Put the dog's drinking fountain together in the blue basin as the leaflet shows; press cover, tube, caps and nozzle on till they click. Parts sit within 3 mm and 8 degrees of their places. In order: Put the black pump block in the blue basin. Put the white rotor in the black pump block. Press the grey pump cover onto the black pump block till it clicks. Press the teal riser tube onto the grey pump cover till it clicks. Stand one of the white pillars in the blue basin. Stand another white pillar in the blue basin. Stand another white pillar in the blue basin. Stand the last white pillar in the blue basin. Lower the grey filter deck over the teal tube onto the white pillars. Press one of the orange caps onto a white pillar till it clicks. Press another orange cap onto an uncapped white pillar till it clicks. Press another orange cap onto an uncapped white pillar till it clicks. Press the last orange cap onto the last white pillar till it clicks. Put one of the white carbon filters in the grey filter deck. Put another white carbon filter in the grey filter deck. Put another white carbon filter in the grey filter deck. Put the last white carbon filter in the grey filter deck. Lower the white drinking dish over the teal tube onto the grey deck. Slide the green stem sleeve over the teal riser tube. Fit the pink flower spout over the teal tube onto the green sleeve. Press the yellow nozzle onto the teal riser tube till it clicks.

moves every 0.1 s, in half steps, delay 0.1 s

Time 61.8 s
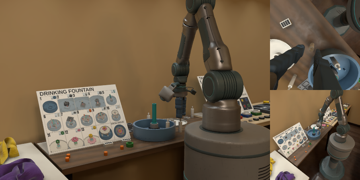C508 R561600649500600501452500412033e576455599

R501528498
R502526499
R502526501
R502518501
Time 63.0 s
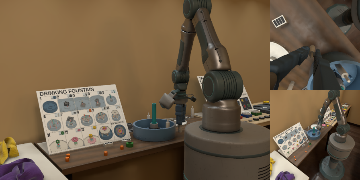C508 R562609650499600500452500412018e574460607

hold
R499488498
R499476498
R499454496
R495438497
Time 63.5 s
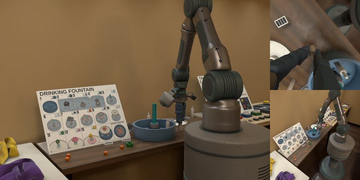C508 R562606650499600500452500412018e575459606

R483426498500502500500
R468426498
R451438501498502501500
R436458501
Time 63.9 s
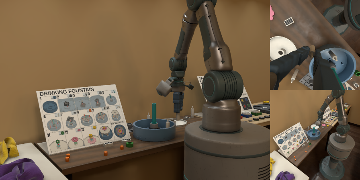C508 R557591650500600501451500413018e577453594

R419484501498502501500
R411502499499504502500
R413520501
R423534500499502504500
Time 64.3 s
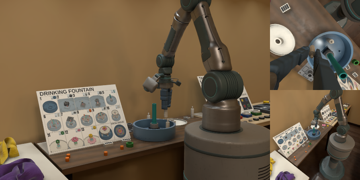C508 R539589651500600499449499414018e570454593

R446544500
R468546498501502502500
R487534497
R496518499
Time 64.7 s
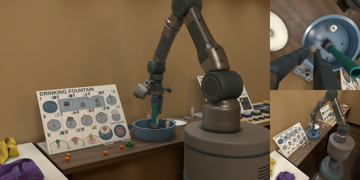C508 R529598651499600499448498415018e562459600

R499506498
hold
R501498498
hold
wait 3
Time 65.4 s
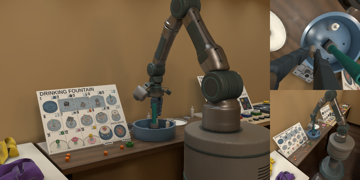C508 R529600651498600499448498415018e560461601

hold
R501498498498500501500
R501502498497500503500
R500504500
R500506500
R499508498
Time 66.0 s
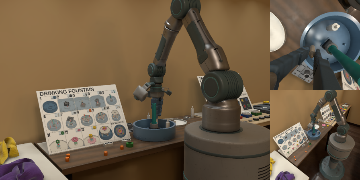C508 R529600651497600497448496415018e561461602

R501508496
R501506498
R499506498
R499508498
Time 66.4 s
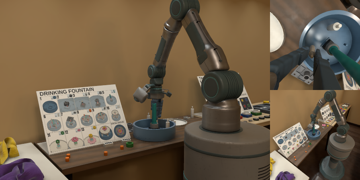C508 R529602651497600497448496415018e560462604

R499508498
R501506498
hold
hold
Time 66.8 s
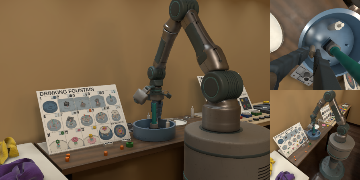C508 R528604651497600497448496415018e559463605

R501498498
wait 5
R499498498500500500510
R499498498500500500508
hold
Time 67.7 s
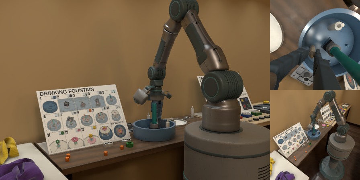C508 R528604651497600497448496415021e559463605

hold
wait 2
R501494498
R501490496
R499476496
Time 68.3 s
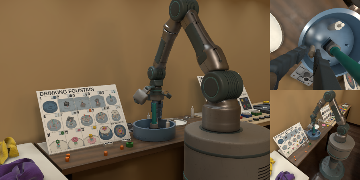C508 R528604651497600497448496415026e559463605

R498464501500500500507
R497452511
R496452524
R489462542501500498500
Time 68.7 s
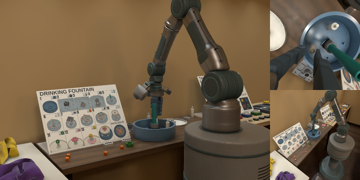C508 R528598652497600497448496415033e561460601

R485478558
R479494576501500498500
R478504587504500499500
R476510587504500499500
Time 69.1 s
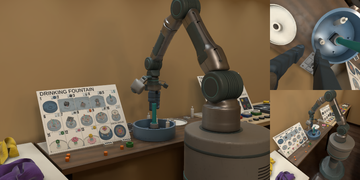C508 R525593664498600498448497415033e560463605

R478512579504500499500
R482516563
R488516547504500499500
R493514529
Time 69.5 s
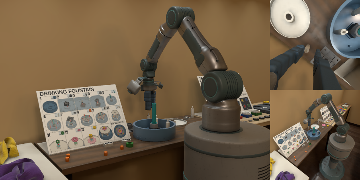C508 R520596681499600499448499415033e556473616

R497510513
R499504502
hold
hold
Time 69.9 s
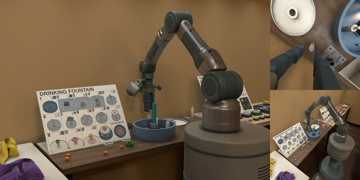C508 R519598686500600500448500415033e555476619

hold
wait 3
R499510498
R499522498
R499528496
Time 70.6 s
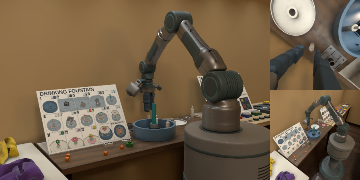C508 R519599686500600501448500415033e555477619

R499526498
R501526498
R502524501
R502516501
